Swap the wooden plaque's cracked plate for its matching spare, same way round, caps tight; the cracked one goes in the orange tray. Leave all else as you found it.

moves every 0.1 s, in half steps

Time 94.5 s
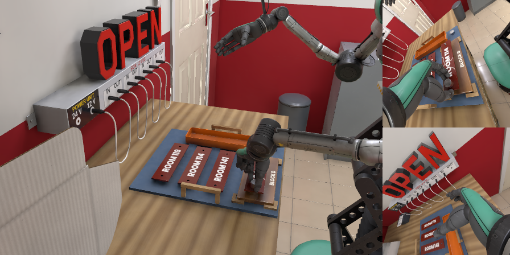C527 R539583565450539423428530563096t515488623i521606624m504606625r487607622l472604602e654602575 L551646450500600500489500401035t515478625i524428626m507429625r490460566l479460559e612578379

L502498503500618500500
L502500503499620498500
L501500502497620499500t500494500i500506500m500505500
L501500502497620499500
L500498500497610499500t500494500i500507500m500505500
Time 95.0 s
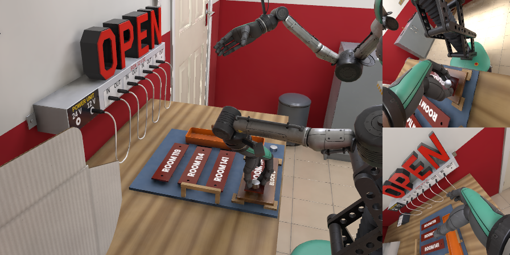C527 R539583565449539423428530563096t515488623i521606624m504606625r487607622l472604602e654602575 L551647451500600501409500459025t515474625i524434626m507433625r490460566l479460559e595583398

L500498500497592499500t500498500i500505500m500505500
L500498500497566499500t500498499i500502499m500501500e468486533
L500500500497534499500t500493498i500502499m500501499r500500499
Lt500488497i499504498m499503498r500500497l500500497
Lt500488497i499505498
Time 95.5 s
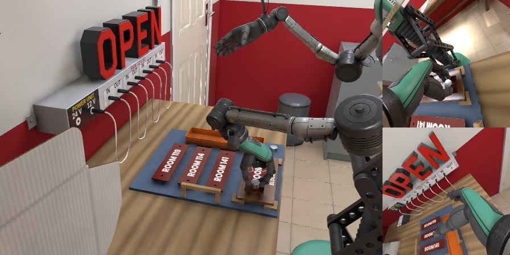C527 R539583565450539423428531563096t515488623i521606624m504606625r487607622l472604602e654603575 L551647451501600500400501496019t515471624i523437625m506437624r490460564l479460557e588581405

Li499506498r500500497
L503498501500488500500t501488496m500503499r500500497l501499498
L503498501500462500500t501487497i499507499m500504499l501499498
L503498501500432500500r500500497l501499498
L502500499501404502500l500500498
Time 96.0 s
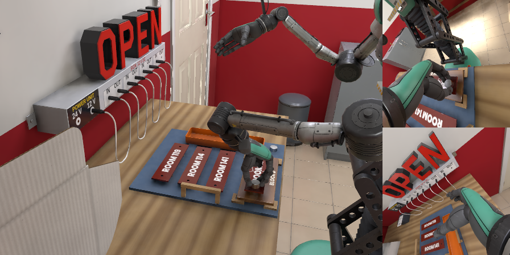C527 R539583565450539423428531563096t515488623i521606624m504606625r487607622l472604602e654603575 L551646451501600500406500465018t515471624i523438625m506438624r490460560l479459554e591582402

L502500499501388502500t502487496i499506498r500499497l500500498
L500500500500382500500l500500498
L499500498500380500500e568482418
L499500498501380502500r500499498l500499499
L499498498501382502500
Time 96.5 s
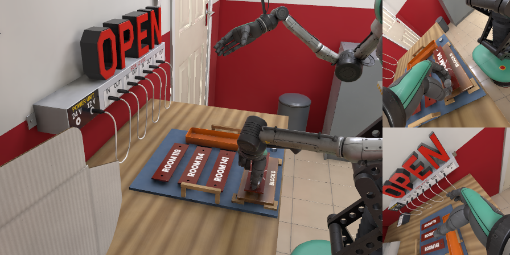C527 R539583565450539423428530563096t515488623i521606624m504606625r487607622l472604602e654602575 L551647451501600499482499402018t514470624i524437625m506437624r490458557l478459551e606579383

L499498498501390502500
L499498498501398502500
L500500500502404503500e544480467
L501498502504408502500e558524489
L501498502503406501500e575568514
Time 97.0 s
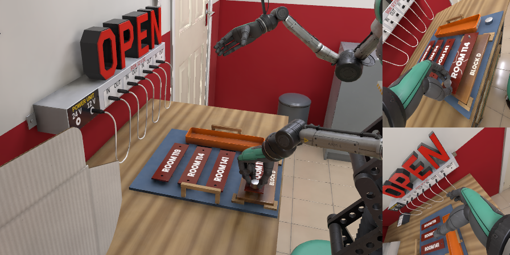C527 R539583565450539423428530562096t515488623i521606624m504606625r487607622l472604602e654602575 L551647451501600500563499422018t514470624i524437625m506437624r490458556l478458551e619575373

L501500502500398500500
L500500500498388501500t504488497i499507498m500505498r499499499
L500500500498382501500
L500500500498380501500
L500500500498380501500
